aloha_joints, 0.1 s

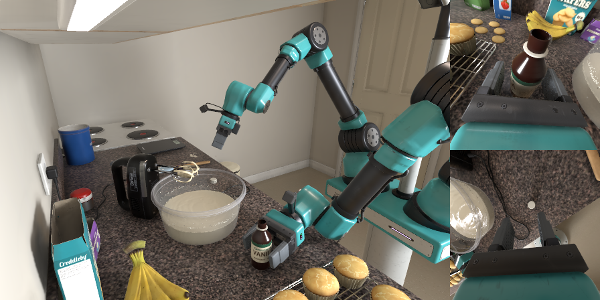R joints -7 23 111 -49 32 -109, 655 -271 153, 43 -4 -90, -44 -88 -17, 45. L joints -3 47 117 -155 70 -26, 729 164 43, 93 30 -21, 30 -95 0, 70. Camera 991 590 467, -36 -87 -35, -92 39 -2
[-0.048, 0.822, 2.049, -2.709, 1.225, -0.446, 0.74, -0.130, 0.400, 1.929, -0.855, 0.556, -1.904, 0.47]

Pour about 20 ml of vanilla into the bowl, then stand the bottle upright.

[-0.048, 0.822, 2.049, -2.709, 1.225, -0.446, 0.74, -0.130, 0.400, 1.929, -0.855, 0.556, -1.904, 0.47]
